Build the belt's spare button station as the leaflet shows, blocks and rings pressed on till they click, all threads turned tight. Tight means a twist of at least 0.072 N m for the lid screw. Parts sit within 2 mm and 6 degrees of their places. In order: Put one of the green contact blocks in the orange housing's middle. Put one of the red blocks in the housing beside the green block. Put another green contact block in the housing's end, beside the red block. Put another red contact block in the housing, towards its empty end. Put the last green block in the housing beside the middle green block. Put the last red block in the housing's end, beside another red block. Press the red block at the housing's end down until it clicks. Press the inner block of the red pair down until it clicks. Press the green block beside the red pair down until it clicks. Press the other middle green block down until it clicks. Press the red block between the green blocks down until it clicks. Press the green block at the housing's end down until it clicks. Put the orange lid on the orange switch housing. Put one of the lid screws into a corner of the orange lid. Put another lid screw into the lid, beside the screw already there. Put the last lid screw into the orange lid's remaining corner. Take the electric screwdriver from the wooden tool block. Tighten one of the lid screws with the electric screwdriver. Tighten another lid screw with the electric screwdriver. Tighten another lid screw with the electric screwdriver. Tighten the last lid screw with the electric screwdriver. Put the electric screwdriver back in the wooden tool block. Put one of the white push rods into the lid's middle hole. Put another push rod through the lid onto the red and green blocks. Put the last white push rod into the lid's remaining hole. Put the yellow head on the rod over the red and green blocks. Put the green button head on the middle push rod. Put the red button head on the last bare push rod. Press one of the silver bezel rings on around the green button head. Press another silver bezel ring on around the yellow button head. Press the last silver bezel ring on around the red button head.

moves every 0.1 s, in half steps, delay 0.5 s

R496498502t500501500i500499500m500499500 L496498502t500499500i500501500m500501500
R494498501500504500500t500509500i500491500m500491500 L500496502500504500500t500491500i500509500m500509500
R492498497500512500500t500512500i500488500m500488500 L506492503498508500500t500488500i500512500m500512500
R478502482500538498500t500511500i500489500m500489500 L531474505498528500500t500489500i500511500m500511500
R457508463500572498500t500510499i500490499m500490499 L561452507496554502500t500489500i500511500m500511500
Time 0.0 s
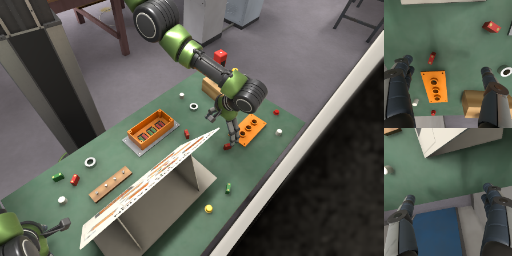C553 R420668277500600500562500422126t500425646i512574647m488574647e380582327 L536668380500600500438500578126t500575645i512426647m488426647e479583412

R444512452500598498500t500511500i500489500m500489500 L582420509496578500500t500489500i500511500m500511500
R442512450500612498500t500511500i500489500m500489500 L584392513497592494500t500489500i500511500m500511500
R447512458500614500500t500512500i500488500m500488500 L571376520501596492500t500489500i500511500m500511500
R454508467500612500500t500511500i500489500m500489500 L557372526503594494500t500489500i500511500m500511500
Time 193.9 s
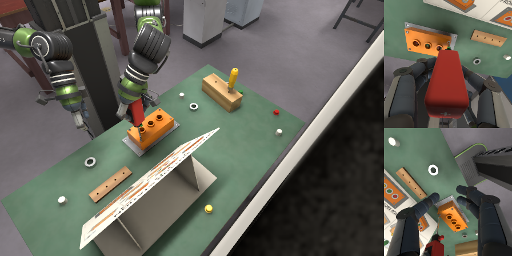C553 R420648368500600500464500593032t500475646i512524647m488524646e330587407 L462637370487599511441501419035t500526644i512473646m488473646e466608459

hold
hold
hold
L498506502500502500500
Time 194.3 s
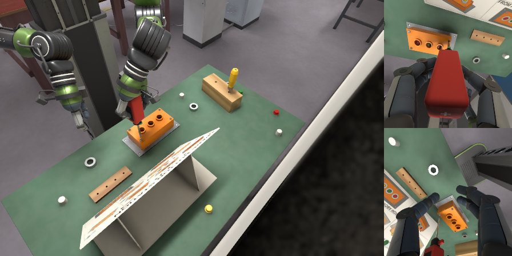C553 R420648368500600500464500593032t500475646i512524647m488524646e330587407 L462635370487599511441501419035t500526644i512473646m488473646e466608459

L498514502
L498518502
L498516502
L498510502
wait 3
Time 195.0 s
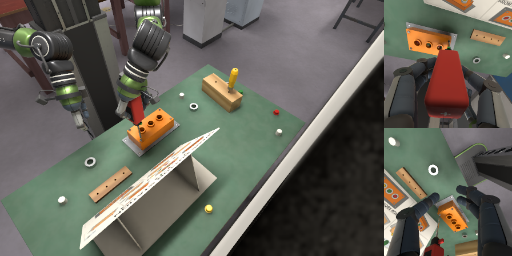C553 R420648368500600500464500593032t500475646i512524647m488524646e330587407 L462636370487599511440501420035t500526644i512473646m488473646e466608459

L500502502
L500506502
L500506502
hold
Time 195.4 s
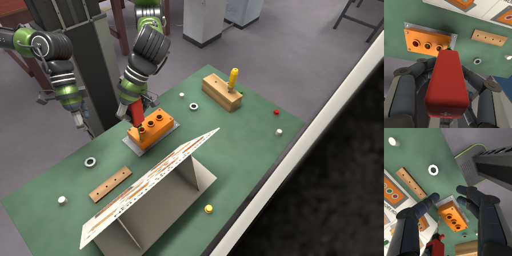C553 R420648368500600500464500593032t500475646i512524647m488524646e330587407 L461638370487599511440501420035t500526644i512473646m488473646e466608460

L500508502
hold
hold
hold
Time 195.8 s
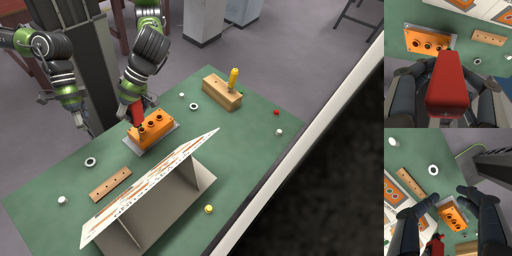C553 R420648368500600500464500593032t500475646i512524647m488524646e330587407 L461639370487599511440501420035t500526644i512473646m488473646e466608460

hold
L500508502
hold
hold
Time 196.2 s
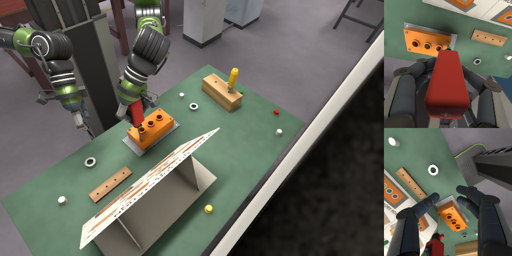C553 R420648368500600500464500593032t500475646i512524647m488524646e330587407 L461639370487599511440501420035t500526644i512473646m488473646e466608460

L502510504
hold
L500510504500500502500
hold
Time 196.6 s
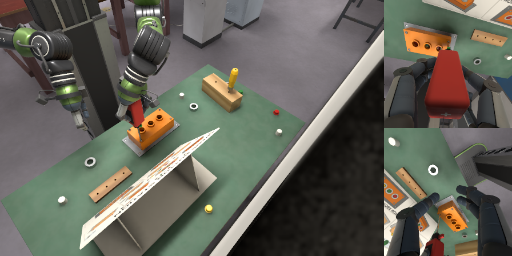C553 R420648368500600500464500593032t500475646i512524647m488524646e330587407 L461639370487599511441501420035t500526644i512473646m488473646e466608460

L500510502
hold
Lt500466484i500531488m500530488
L500510502
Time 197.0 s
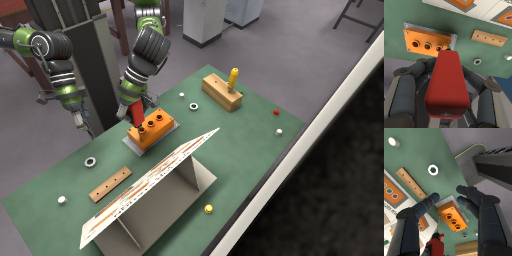C553 R420648368500600500464500593032t500475646i512524647m488524646e330587407 L461639370487599511440501420035t500526644i512473646m488473646e466608460

hold
L500512504
hold
hold
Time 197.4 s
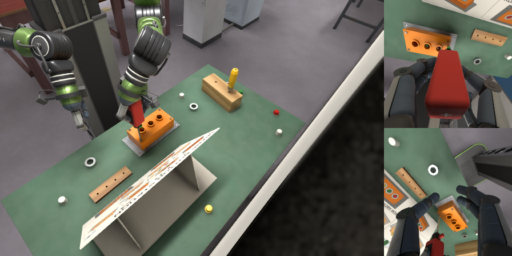C553 R420648368500600500464500593032t500475646i512524647m488524646e330587407 L461639370486598511441501420035t500526644i512473646m488473646e466608460

hold
L500512502
hold
hold
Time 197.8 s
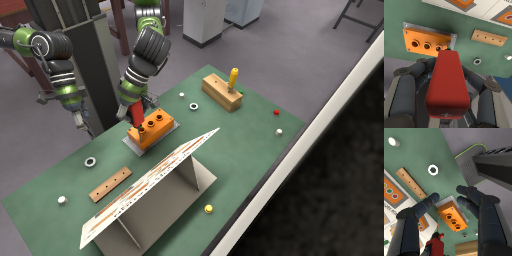C553 R420647368500600500464500593032t500475646i512524647m488524646e330587407 L461639370487598511441501420035t500526644i512473646m488474646e466608460

hold
hold
hold
hold
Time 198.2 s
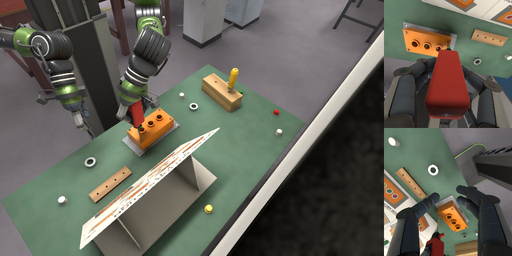C553 R420647368500600500464500593032t500475646i512524647m488524646e330587407 L461639370486598511441501420035t500526644i512473646m488474646e466608460

hold
hold
hold
L500504502
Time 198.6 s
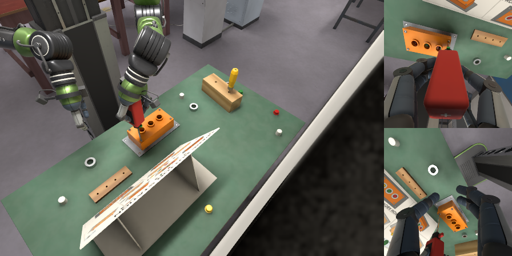C553 R420647368500600500464500593032t500475646i512524647m488524646e330587407 L461639370486598511442501419035t500525644i512473646m488474646e466608460

L500498502500502500500
L500490502500496500500
L500480502500490500500
L500464502
L495450507498502500500
L473466529500514500500
L448484552500522500500
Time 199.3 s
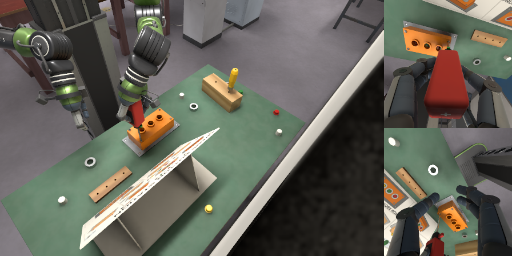C553 R420648368500600500464500593032t500475646i512524647m488524646e330587407 L461639370486598511444501417035t500526644i512473646m488474646e466608460

L433492568500528500500
L433490566500532500500
L457498543
L484510518
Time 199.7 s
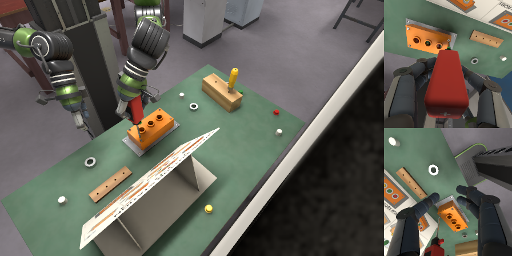C553 R420647368500600500464500593032t500475646i512524647m488524646e330587407 L460633371486598510443501418035t500526644i512473646m488473646e466608460

L502514502
hold
L502502500500498500500
hold
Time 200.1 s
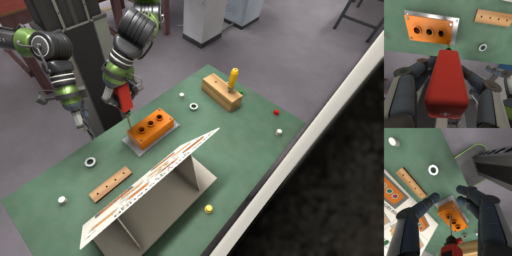C553 R420647368500600500464500593032t500475646i512524647m488524646e330587407 L449633382489599512430501428035t500526644i512473646m488473646e465609467

hold
hold
hold
hold
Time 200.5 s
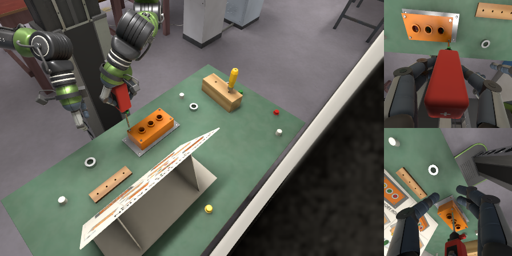C553 R420648368500600500464500593032t500475646i512524647m488524646e330587407 L450634381488598513430501429035t500526644i512473646m488473646e465609468

hold
hold
L502506500
L502514500500502502500
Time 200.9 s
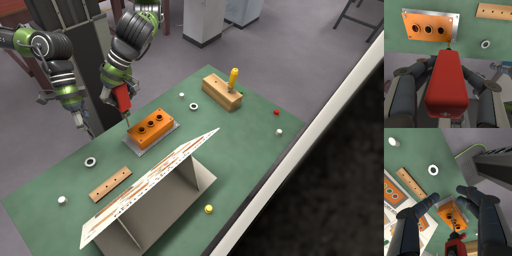C553 R420648368500600500464500593032t500475646i512524647m488524646e330587407 L450634381488599513431501428035t500526644i512473646m488473646e465609468

L500520500
L500518500
L500512502
Lt500467485
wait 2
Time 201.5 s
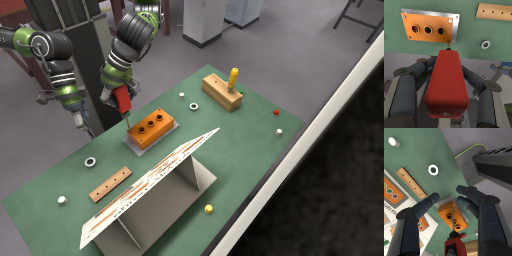C553 R420648368500600500464500593032t500475646i512524647m488524646e330587407 L450637381488598513430501429035t500526644i512473646m488473646e465609468

L500502500
L500506500
hold
L500506502
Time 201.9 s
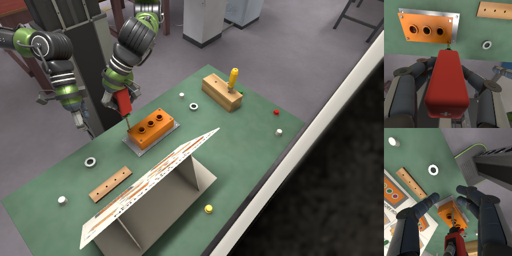C553 R420648368500600500464500593032t500475646i512524647m488524646e330587407 L450638381488598513430501429035t500526644i512473646m488474646e465609469

hold
L500508502
hold
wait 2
L500508502500500500500
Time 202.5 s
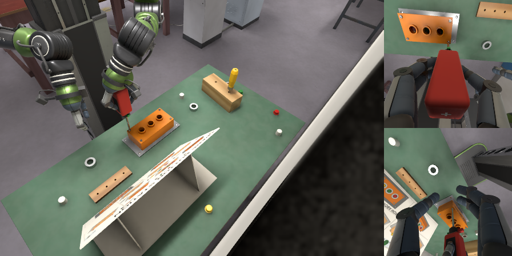C553 R420648368500600500464500593032t500475646i512524647m488524646e330587407 L450639381488598513430501429035t500526644i512473646m488474646e465609469

hold
hold
L500510502
hold
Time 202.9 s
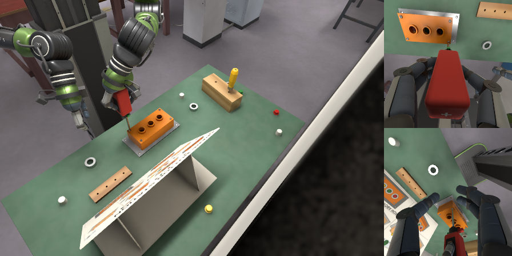C553 R420648368500600500464500593032t500475646i512524647m488524646e330587407 L450639381488598513430501429035t500526644i512473646m488474646e465609469

hold
L500510504
hold
hold
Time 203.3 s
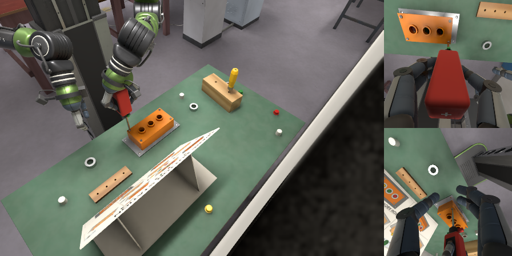C553 R420648368500600500464500593032t500475646i512524647m488524646e330587407 L450639381488598513430501429035t500526644i512473646m488474646e465609468

hold
L500510502
hold
L500510502
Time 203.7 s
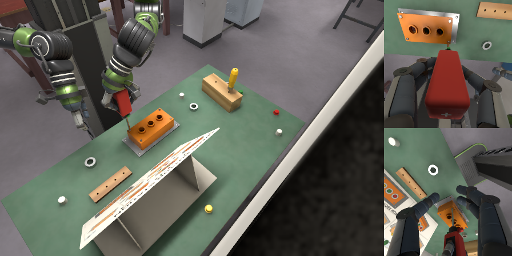C553 R420648368500600500464500593032t500475646i512524647m488524646e330587407 L450639381488598513430501429035t500526644i512473646m488474646e465609469

hold
L502512504
hold
hold
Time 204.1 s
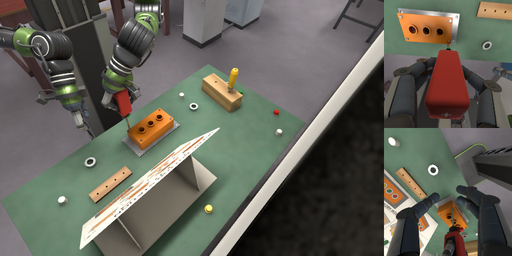C553 R420648368500600500464500593032t500475646i512524647m488524646e330587407 L450639381488598513430501429035t500526644i512473646m488474646e465609469

hold
hold
L500510502
hold
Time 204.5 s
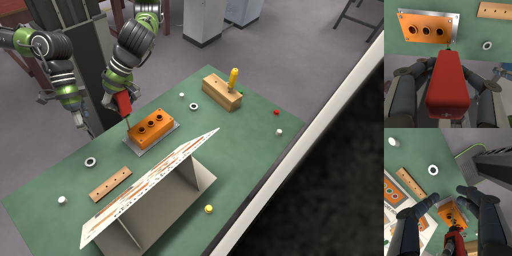C553 R420647368500600500464500593032t500475646i512524647m488524646e330587407 L450639381488598513430501429035t500526644i512473646m488474646e465609469

hold
hold
hold
hold
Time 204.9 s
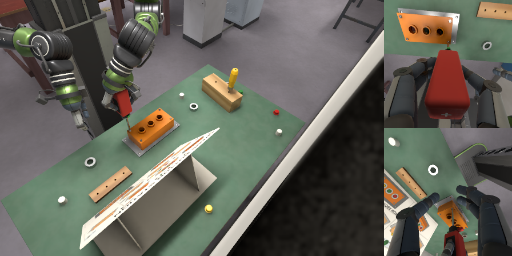C553 R420647368500600500464500593032t500475646i512524647m488524646e330587407 L450639381488598513430501428035t500526644i512473646m488474646e465609469

hold
hold
hold
hold
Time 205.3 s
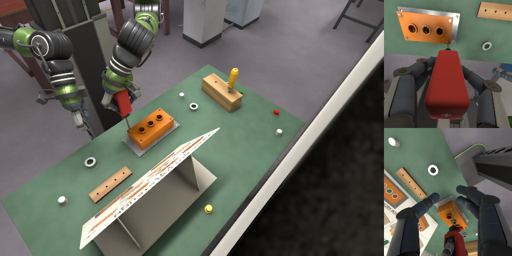C553 R420647368500600500464500593032t500475646i512524647m488524646e330587407 L449639381488598513431501427035t500526644i512473646m488474646e465609469

hold
L502504504
L502496504500502500500
L500486502500494500500
L500474502500490500500
L505460507
L518454518500494500500
L549472543500484500500
L582490569502472500500
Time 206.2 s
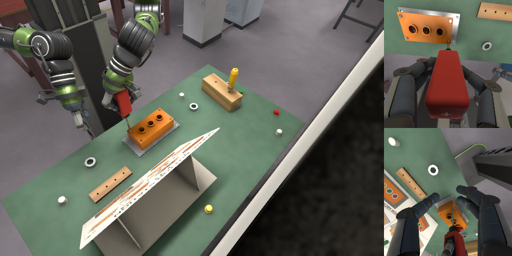C553 R420648368500600500464500593032t500475646i512524647m488524646e330587407 L450639381488598513432501427035t500526644i512473646m488474646e465609469

L614496596502460500500
L631492610502454498500
L636488613502454498500
L631490610504456500500
